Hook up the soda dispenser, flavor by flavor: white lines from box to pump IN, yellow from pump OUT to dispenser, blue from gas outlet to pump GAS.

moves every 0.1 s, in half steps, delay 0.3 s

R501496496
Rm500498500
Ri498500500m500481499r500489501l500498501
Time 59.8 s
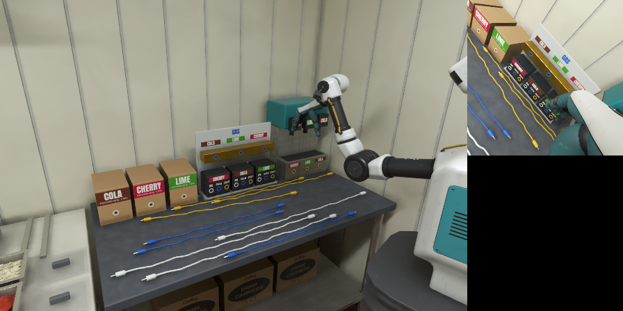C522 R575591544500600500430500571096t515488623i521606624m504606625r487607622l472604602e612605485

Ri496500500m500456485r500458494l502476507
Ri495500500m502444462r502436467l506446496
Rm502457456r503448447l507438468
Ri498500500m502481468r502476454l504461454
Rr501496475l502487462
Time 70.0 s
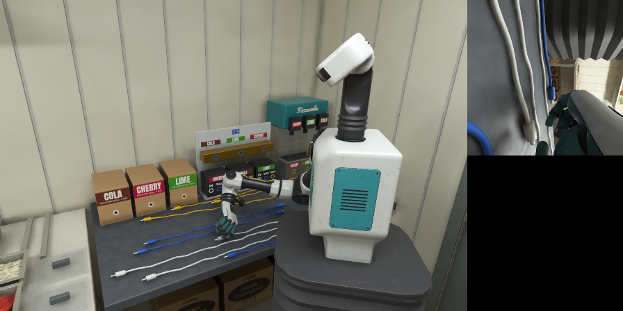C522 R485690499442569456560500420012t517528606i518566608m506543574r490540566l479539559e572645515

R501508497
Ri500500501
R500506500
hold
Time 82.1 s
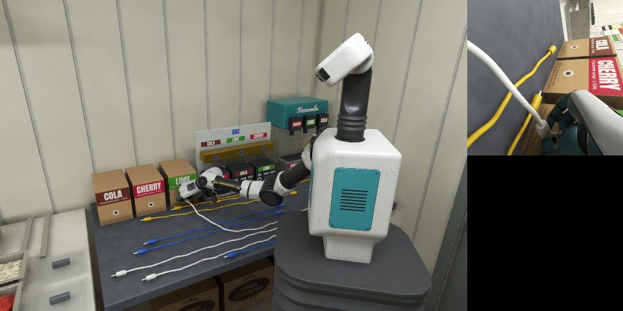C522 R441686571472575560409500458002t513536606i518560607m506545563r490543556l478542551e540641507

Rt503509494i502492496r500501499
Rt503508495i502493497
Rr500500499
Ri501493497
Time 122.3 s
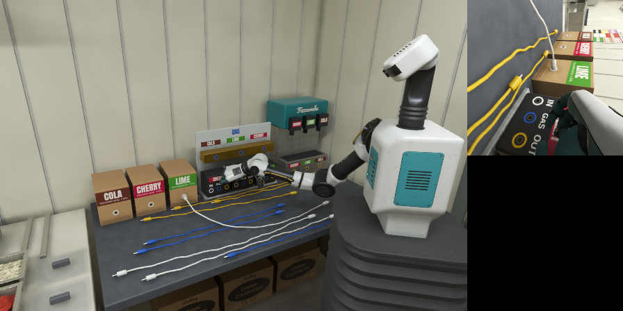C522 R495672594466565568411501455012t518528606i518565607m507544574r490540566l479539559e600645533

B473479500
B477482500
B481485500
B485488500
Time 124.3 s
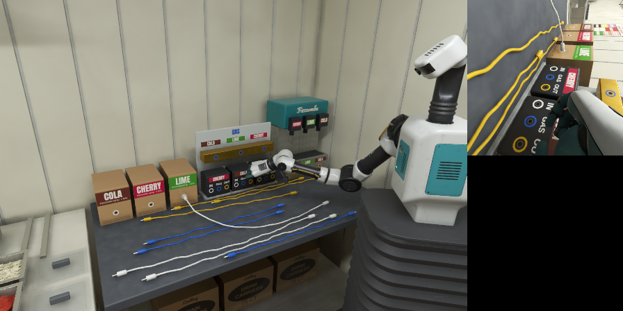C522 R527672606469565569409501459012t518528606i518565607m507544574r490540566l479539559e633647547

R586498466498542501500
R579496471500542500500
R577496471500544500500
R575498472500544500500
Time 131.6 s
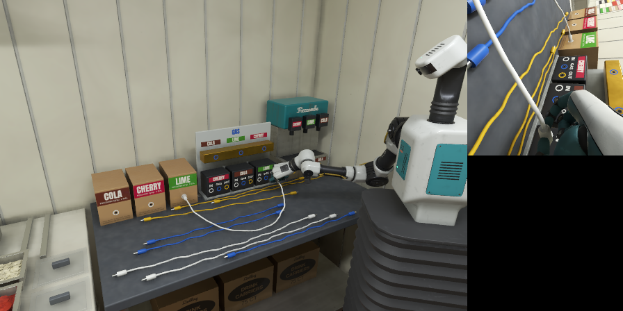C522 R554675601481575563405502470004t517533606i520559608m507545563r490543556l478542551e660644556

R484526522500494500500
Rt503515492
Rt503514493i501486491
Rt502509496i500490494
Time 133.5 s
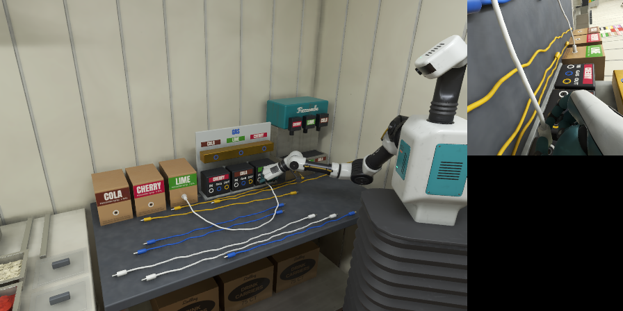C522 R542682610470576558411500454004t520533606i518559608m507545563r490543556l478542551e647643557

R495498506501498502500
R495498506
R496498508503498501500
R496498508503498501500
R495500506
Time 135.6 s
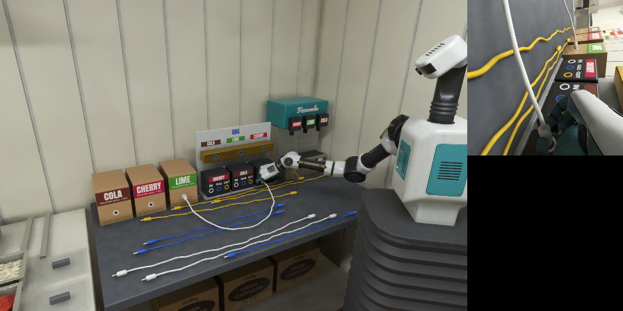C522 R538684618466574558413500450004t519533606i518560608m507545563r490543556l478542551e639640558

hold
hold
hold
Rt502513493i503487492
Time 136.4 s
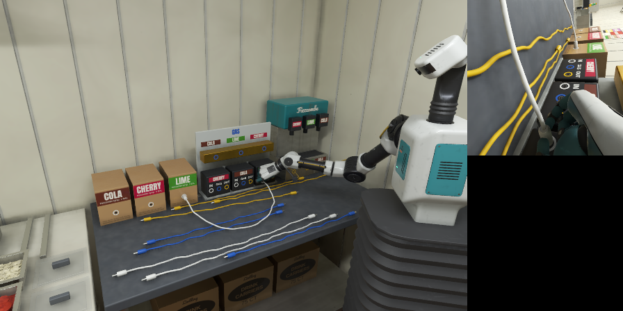C522 R538684618466574559413500450004t517533607i518559608m507545563r490543556l478542551e639640558

R497494511518502509500t501509496i501490494
R496494514517500507500t501511495i502488493
R495494516t501513494i503486492
Rt500515493i503485491
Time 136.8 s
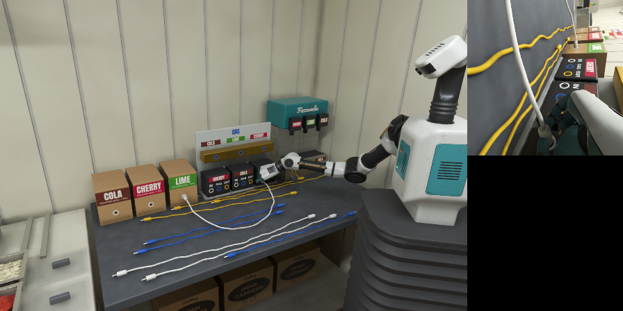C522 R537684619465571562413500451004t518533606i519559608m507545563r490543556l478542551e640641558

R498494513t500516492i504483490
Rt500517492
R499496509
hold
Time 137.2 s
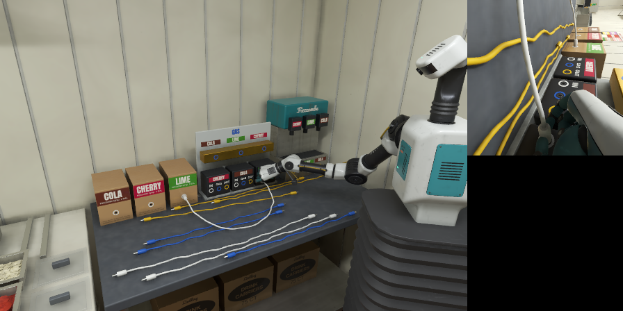C522 R537684620463565566413501450004t520533606i518559608m507545563r490543556l478542551e640642557

hold
R497496511
R496496514
R494496514
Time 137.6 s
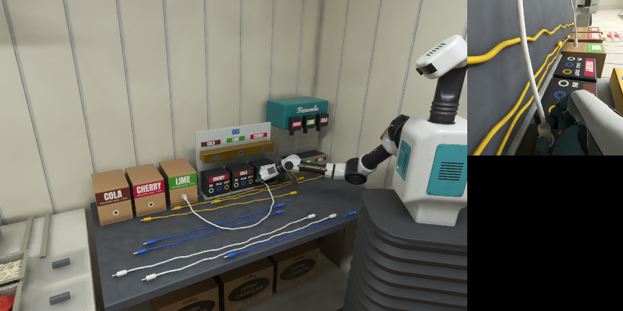C522 R537684620463565566413500450004t520533606i518560608m507545563r490543556l478542551e639642557

hold
hold
hold
R503496501
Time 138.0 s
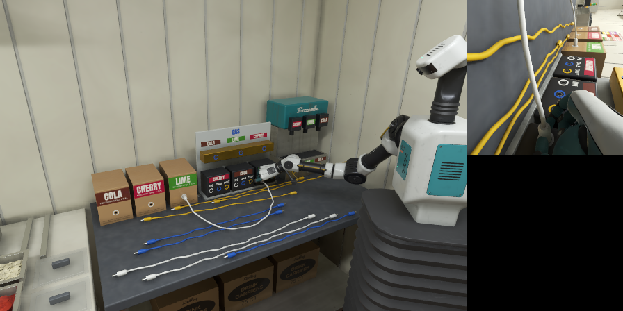C522 R536684621463565566413500450004t520533606i518560608m507545563r490543556l478542551e638642557

R503496497t499513494i503486493
Rt500504498i501495498
R503498497t500499500i500501500
R503498497t500496501i498503499
Rt500494501i499505499
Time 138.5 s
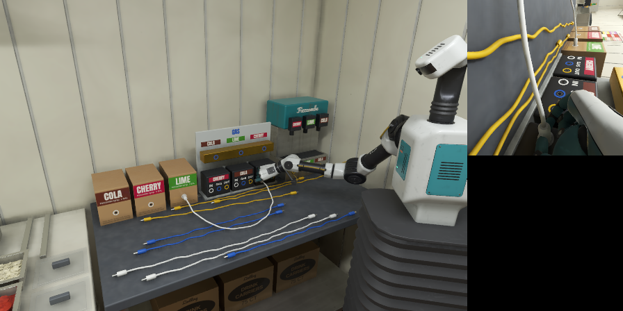C522 R536684621463565566413501450004t520534607i518560608m507545563r490543556l478542551e639642557

hold
Rt500498499
Rt499500499i500502500m500499505r500498504l500499504
R501492496t498500499m500499506r500499503l500499503
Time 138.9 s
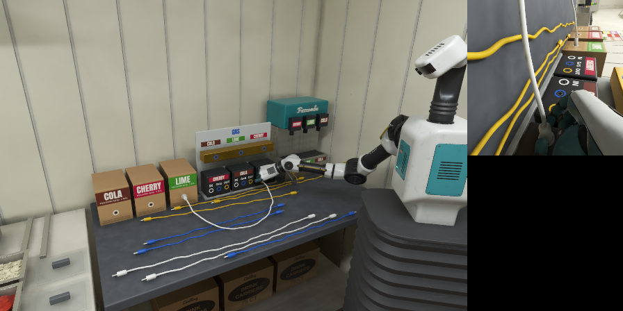C522 R536684621463565567413501451009t520530607i518563608m507545563r490543556l478542551e639642557

R504482492t498500500m500500506r500498507l501498506
R508472487m500500506r500499504l500500503
R510458480m500500506r500500504l500500503
R512448477r500500502l500500502
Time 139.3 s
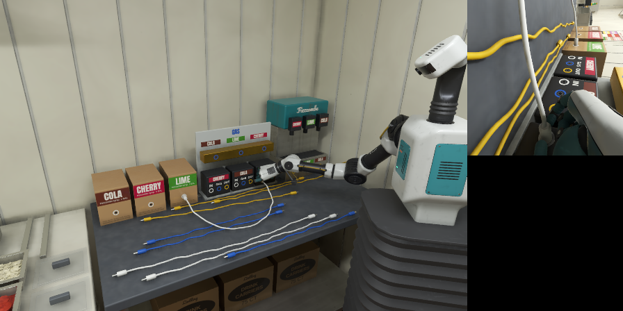C522 R536684621463565566413501451012t519528606i518566608m507544566r490542559l478541553e639642557

R509450482r500500502
R505462490
R503478495r500500502l501500501
Rr500499501
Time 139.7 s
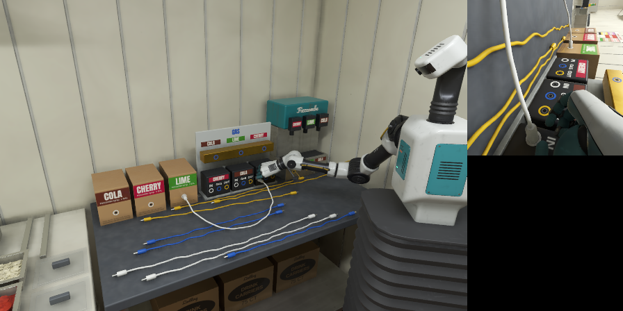C522 R538677618463565567413501451012t518528606i518566608m507544573r490541563l478540557e644642558

Rr500499501
Rl500499501
hold
B502503500
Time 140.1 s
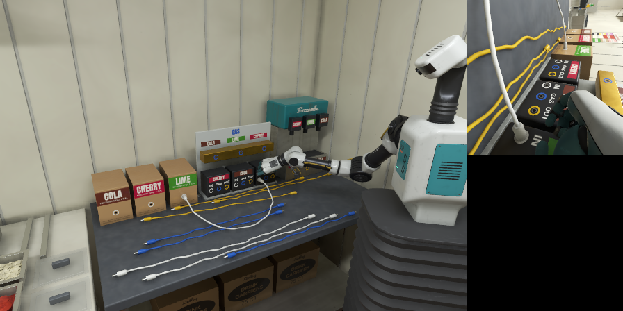C522 R539672617463565566413501451012t518528606i518566608m507544574r490540566l479540559e646641560

B508510500
B517521500
B526532501
B533540501
B537545501
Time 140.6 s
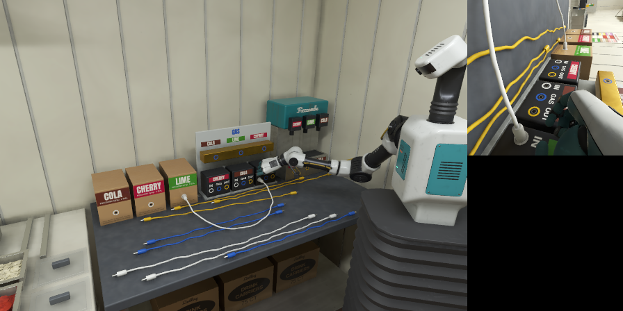C522 R538672616462565566413500451012t518528606i518566608m507544574r490540566l479539560e645641558

B539547501
B537545501
B534542500
B528534500
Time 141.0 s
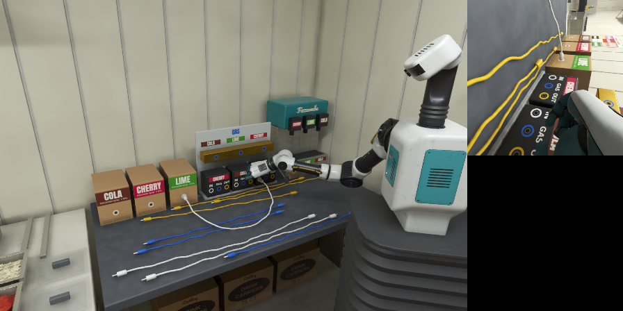C522 R520672601462565566413501450012t518528606i518566608m507544574r490540566l479539560e628641544

B521525501
B511514501
hold
hold
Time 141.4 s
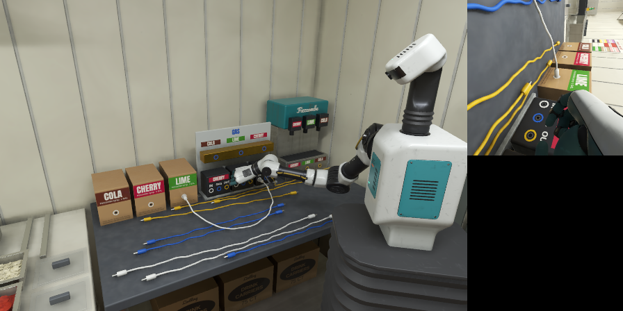C522 R502672586463565566413501450012t518528606i518566608m507544574r490540566l479539560e610641530

hold
hold
hold
hold
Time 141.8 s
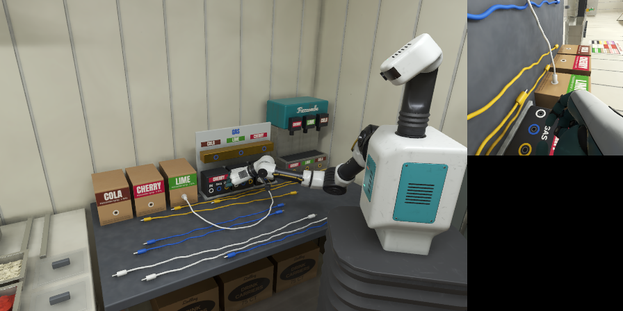C522 R499672584462565566413501450012t518528606i518566608m507544574r490540566l479539560e607640527

hold
hold
hold
hold
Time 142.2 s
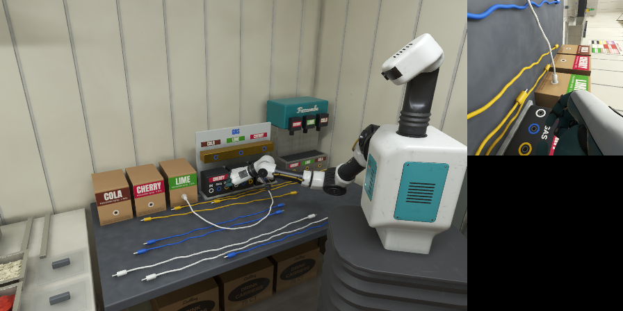C522 R498672583462565566413501450012t518528606i518566608m507544574r490540566l479539560e607641527

hold
R518496490500506500500
R538496482500512500500
R558496471500518500500
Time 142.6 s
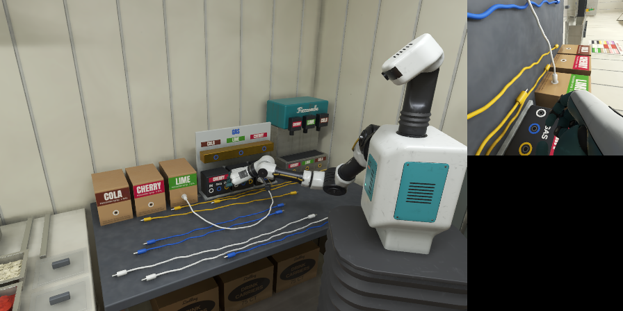C522 R499673584462565566413501450012t518528606i518566608m507544574r490540566l479539560e607641527

R569494467500524500500
R575496464500530500500
R574496462500534500500
R572496462498538501500
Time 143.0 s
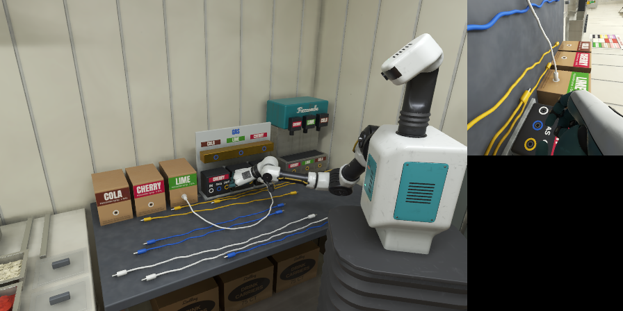C522 R505672581467565568410501456012t518528606i518566608m507544574r490540566l479539560e614642527

R571496465498542501500
R569498467500542500500
R567498468500542500500
R565498467498542501500
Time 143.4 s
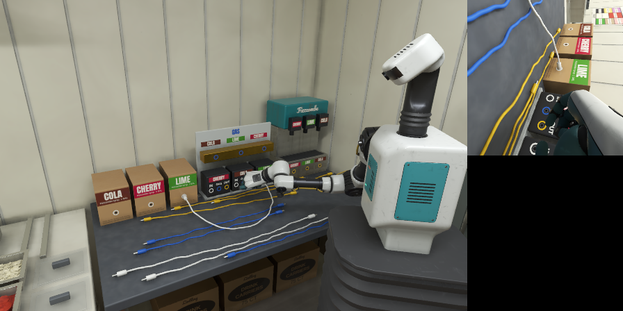C522 R520672574483566574403500477012t518528606i518566608m507544574r490540566l479539560e628642525

R563498467498544501500
R560500470500542500500
R560500472499542498500
R560500472497542499500
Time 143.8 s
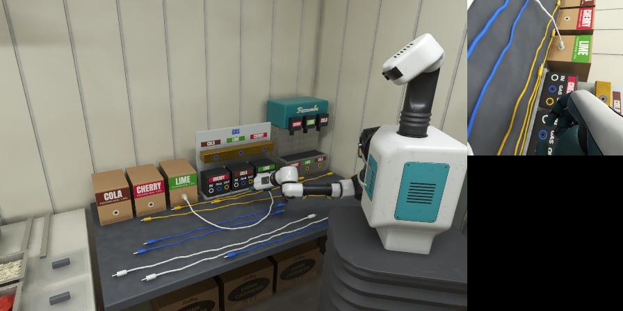C522 R534672568503566575400499505012t518528606i518566608m507544574r490540566l479539560e635644520

R558498471497542499500
R558498471499542498500
R560498470499542498500
R562500472497542499500
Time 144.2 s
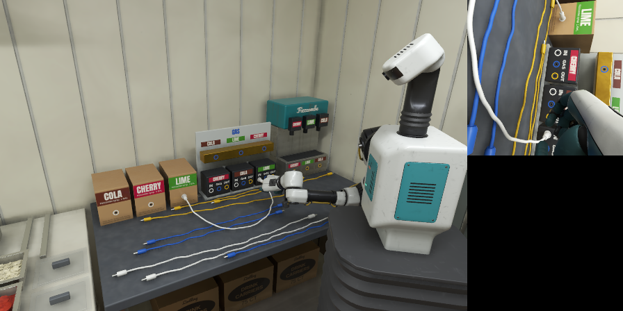C522 R548672563523567571405498533012t518528606i518566608m507544574r490540566l479539560e637650512

R564500471497542499500
R568500470498542501500
R572502469499542498500
R576506468499542498500
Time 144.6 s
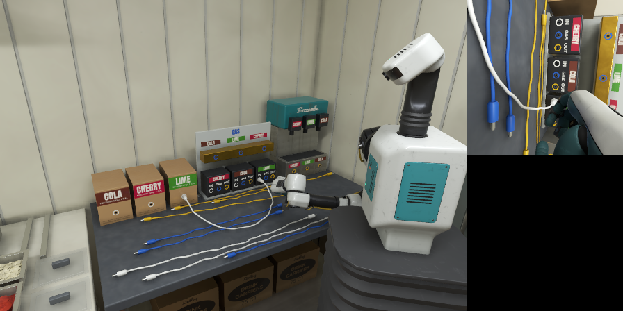C522 R561672557542568561418499558012t518528606i518566608m507544574r490540566l479539560e637654504

R579512464497540499500
R581528466497538499500
R576544468497536499500
R550552478499524498500
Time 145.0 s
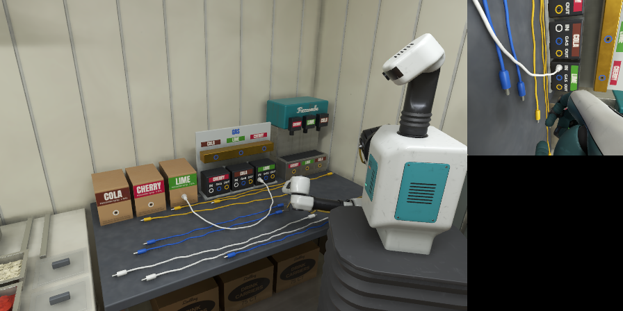C522 R576673551556569546438499578012t518528606i518566608m507544574r490540566l479539560e640655499

R522548489500512500500
R503530495
R497510499
hold
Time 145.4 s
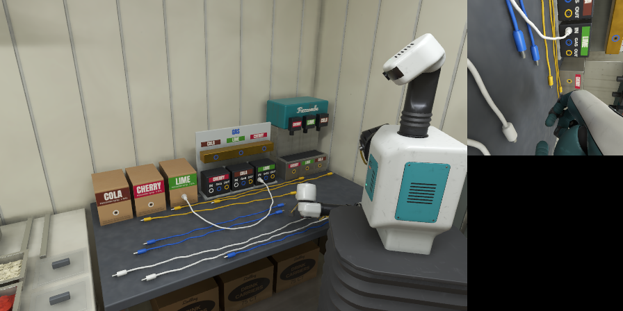C522 R590680545565569531457500590012t518528606i518566608m507544574r490540566l479539560e646654494

hold
hold
hold
hold
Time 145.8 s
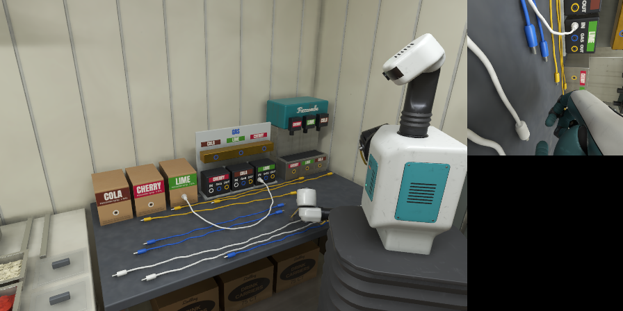C522 R591685544566569530458500591012t518528606i518566608m507544574r490540566l479539560e647654492

R495498497
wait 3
R500508500499498498500
R502520499499496498500
R504534499499494498500
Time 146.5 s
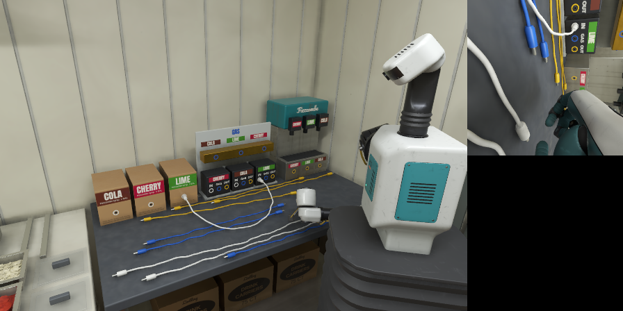C522 R590685544566569530458500591012t518528606i518566608m507544574r490540566l479539560e646654492

R503540497500492500500
R501534497
R499524498
R497512499
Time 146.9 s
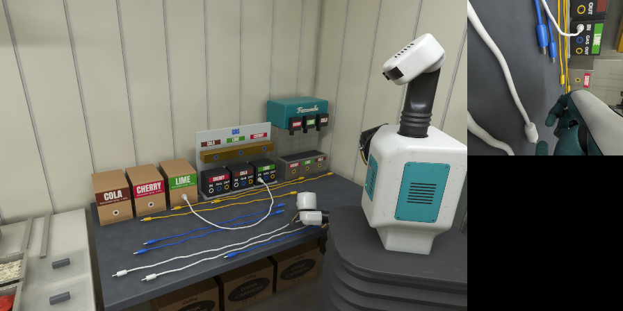C522 R591690545565569532456501590012t518528606i518566608m507544574r490540566l479539560e647654490

hold
hold
hold
Rt500505500i500495500
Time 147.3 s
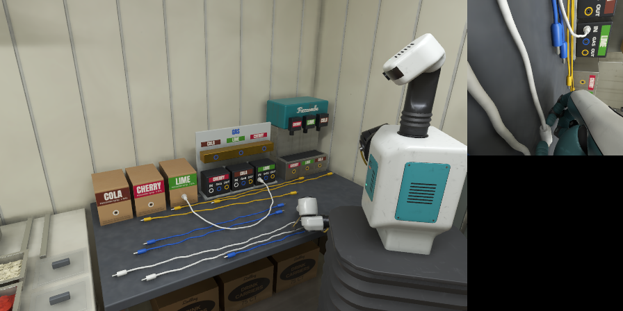C522 R591694544565569533454500589012t518528606i518566608m507544574r490540566l479539560e648655488

hold
Ri500495500
Ri501495500
Rt500498499i500499499
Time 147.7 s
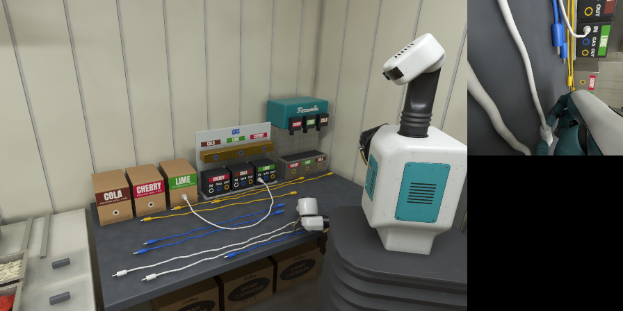C522 R591694544565569533454500589009t518530607i518564608m507544574r490540566l479539560e648655488

Rt501502498i501496498m500500498r500500499l500500499
Rt501506497i501493497m500500497r500500497l501500497
Rt501508497i502492497
Rm500500497r500500497l501501497
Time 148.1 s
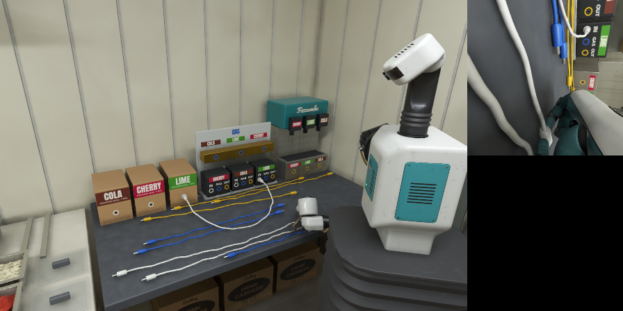C522 R591694544565569533454500589007t517531606i518561608m507544574r490540566l479539560e648655488

Rt500508497i501492497m500500497r500500497l501501497
Rm500500497
Rt500508496m500500497r500500497l500500498
Rt501509496m500500497r500500497l500500498
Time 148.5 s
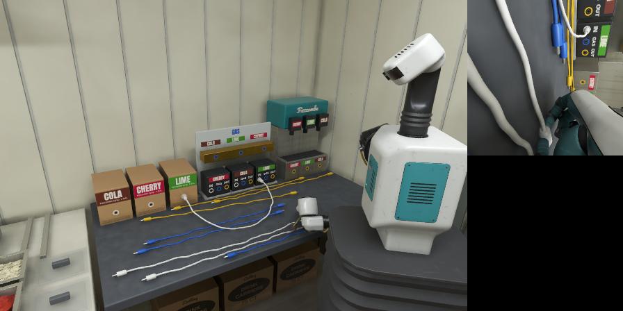C522 R591694544565569533454500589005t518532606i519559607m507544570r490540562l479539556e648655488

R497494499t501511495i502490495m500500497l500500498
R492470496t501516491i503485491m500500497r499501498l500501498
R482442497500498500500t502518490i504484490
R466424511502490499500i503483490m500501498
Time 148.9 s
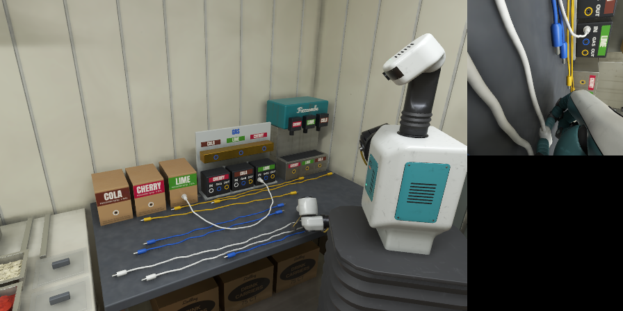C522 R591694544565569533454500589005t518532607i518559608m507544566r491540559l479540553e648655488

R448422529504482499500r500501499l500501499
R434434550506472498500
R428448563505466496500r500501499
R426458565505462494500
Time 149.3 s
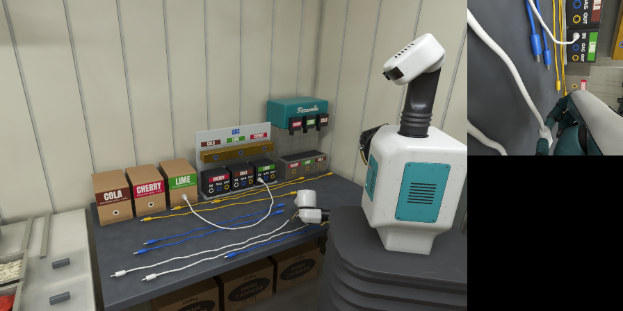C522 R587684546563569536450500587005t518532607i518559608m507544564r490541557l479541552e647655491

R429462560501462491500
R435468552499462490500t501519489r500502499
R440472548498462486500
R447480544497462484500
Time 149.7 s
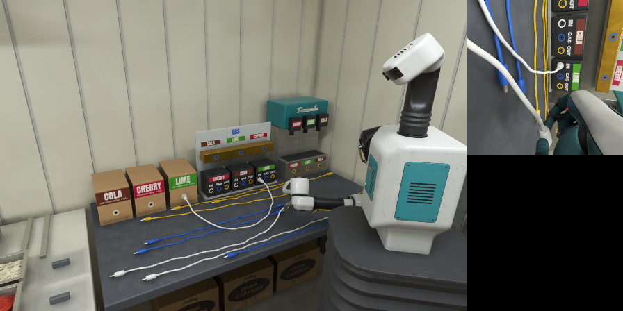C522 R573674559555566552432499573005t518532607i519558608m507545563r490542557l478542551e641652504

R451484539495464483500
R457490535495466483500
R462494531494466481500
R465498530494466481500
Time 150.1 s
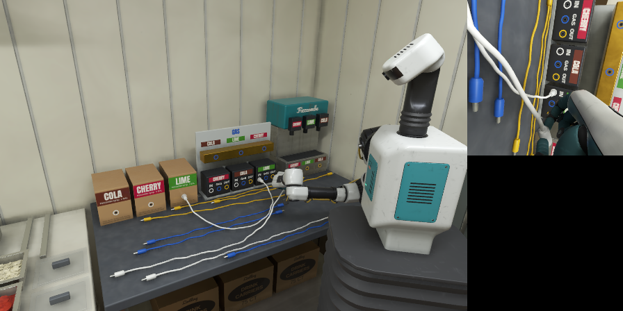C522 R561669569547562563416508554005t518532607i519559608m507545563r490543556l478542551e637646517

R467500527492466482500
R469504527492466482500
R471504526493464483500
R472506526493464483500
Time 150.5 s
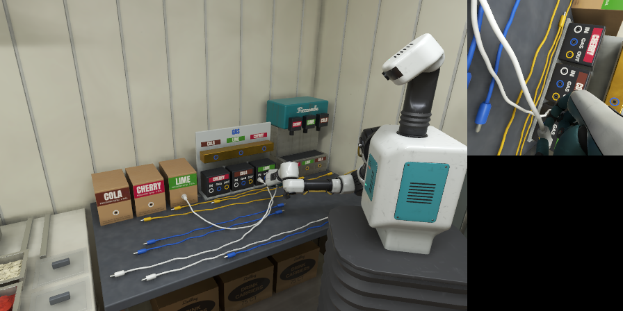C522 R554669576539559571408522532005t518532607i519559608m507545563r490543556l478542551e635641525

R474506525493464485500
R472506526493464485500
R473504527494462487500
R473504527493462490500
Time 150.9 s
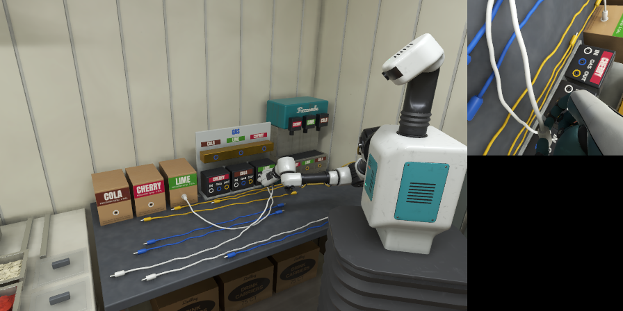C522 R548671581529558576407535509005t518532607i519559608m507545563r490543556l478542551e634634532

R473504527492460494500
R472502530491460499500
R472498532490462503500
R471494534486464509500
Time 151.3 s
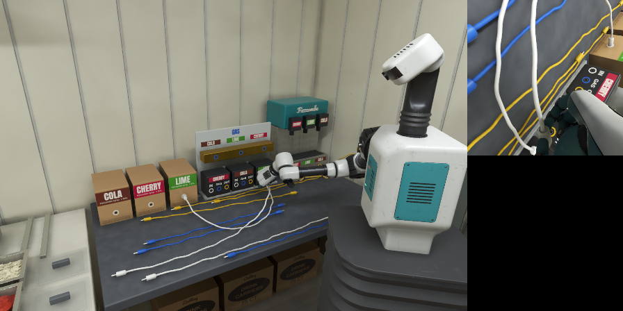C522 R542672587514560579411543483005t518533607i519559608m507545563r490543556l478542551e633628537

R472492538484468516500
R479490540480478523500
R486488540477488528500
R493488538476500531500
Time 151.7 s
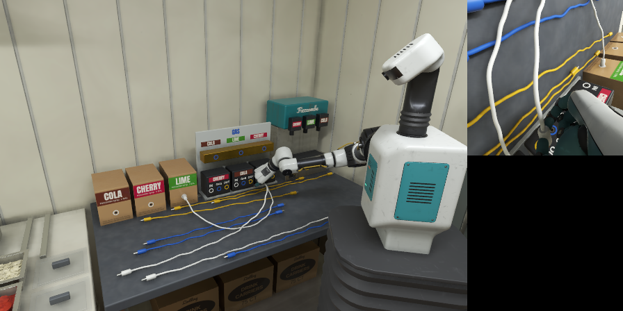C522 R535673594492566575418538458005t518533607i519559608m507545563r490543556l478542551e632618544

R495490531476508531500t502516491i503485490m500500499
R488496516479512526500t501512494i501489493l500501499
R475502495483510520500t501509495i501492495
R451512465489506512500
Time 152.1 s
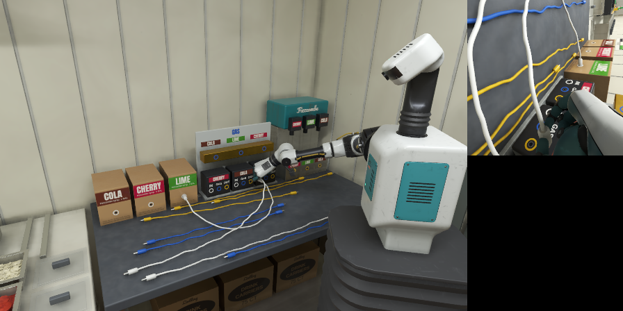C522 R532672602475573564415515449005t518533607i519559609m507545563r490543556l478542551e631608548

R429518443
R415526439500502500500
R417534449i502491495l500499501
R436538476t501511495i502490495
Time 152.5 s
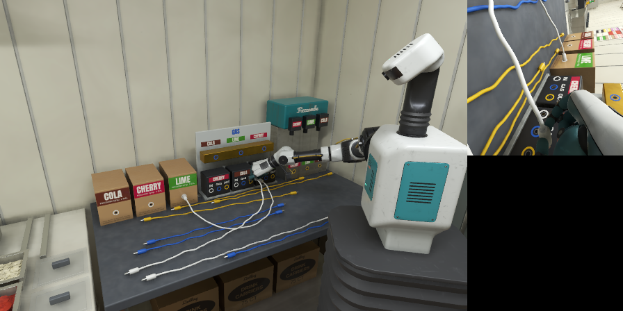C522 R525674600469576558412500453005t519532607i518559608m507545562r490544556l478542550e628614546

R460534498500500500500t501512494i502489494
R483520507t501514493i503487493
R497506503t501516491i503486491
Ri501485491
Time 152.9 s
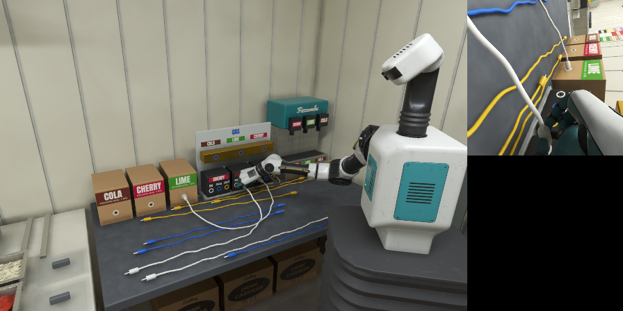C522 R511681593470576558411500454005t519532607i518559608m507545562r490544556l478542551e614634535

Rt502514493i497487492
Rt503509496i499490495l501501499
Rt502509496i500492495
hold
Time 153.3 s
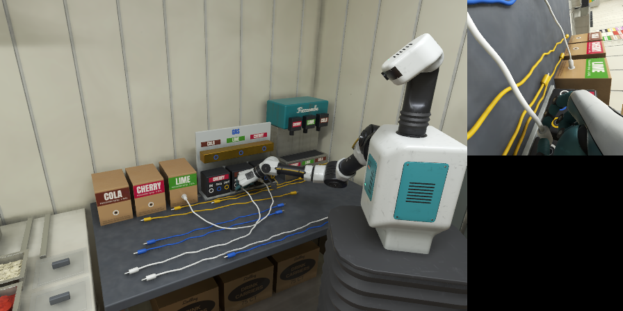C522 R509683594470576558411500454004t517533607i521559608m507545562r490544556l478542551e609635533

R503496497
hold
hold
hold
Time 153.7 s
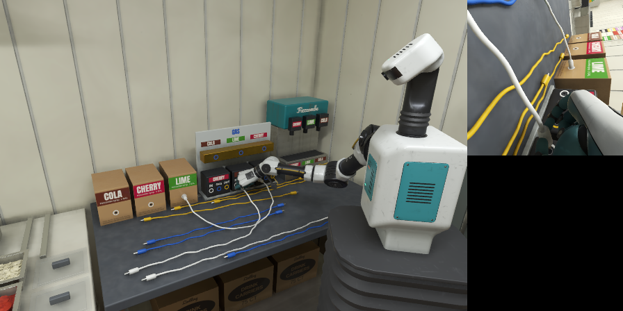C522 R509683594470576558411500454005t519532607i518559608m507545562r490544556l478542550e609635533

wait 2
R500496500
R499496503
R495498504
R494498506
